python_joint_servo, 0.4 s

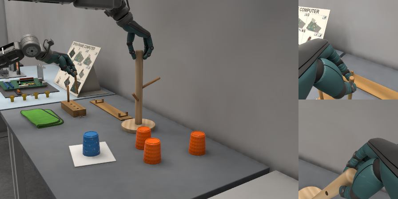R joints 88 25 -92 85 52 -76 78, 657 -79 1097, 1 0 -100, 98 -21 1, 22, tips 15 30 123, 21 67 125, 4 66 124, -12 63 121. L joints -10 16 -12 127 -16 -64 78, 510 228 989, 51 -31 -80, -68 -72 -16, 0, tips 15 -37 124, 16 -57 125, 6 -45 64, -10 -42 57. Torso joints 452. Base. Camera 7 -1094 1262, 55 79 -27, 82 -56 2
right.servo_j([1.534, 0.441, -1.614, 1.480, 0.905, -1.325, 1.354])
right.gripper.move(0.022)
right.move_thumb(0.015, 0.030, 0.123)
right.move_index(0.021, 0.067, 0.125)
right.move_middle(0.004, 0.066, 0.124)
right.move_ring(-0.012, 0.063, 0.121)
left.servo_j([-0.177, 0.286, -0.205, 2.215, -0.282, -1.119, 1.363])
left.gripper.move(0.000)
left.move_thumb(0.015, -0.037, 0.124)
left.move_index(0.016, -0.057, 0.125)
left.move_middle(0.006, -0.045, 0.064)
left.move_ring(-0.010, -0.042, 0.057)
torso.move(0.452)
base.move(0.000, 0.000, 0.000)

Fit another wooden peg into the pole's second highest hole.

right.servo_j([1.535, 0.519, -1.614, 1.516, 0.985, -1.127, 1.047])
right.gripper.move(0.006)
right.move_thumb(0.018, 0.055, 0.114)
right.move_index(0.020, 0.048, 0.119)
right.move_middle(0.004, 0.057, 0.122)
right.move_ring(-0.012, 0.061, 0.121)
left.servo_j([-0.149, 0.369, -0.326, 2.255, -0.286, -0.992, 1.257])
left.move_thumb(0.016, -0.044, 0.122)
left.move_index(0.017, -0.050, 0.123)
torso.move(0.453)
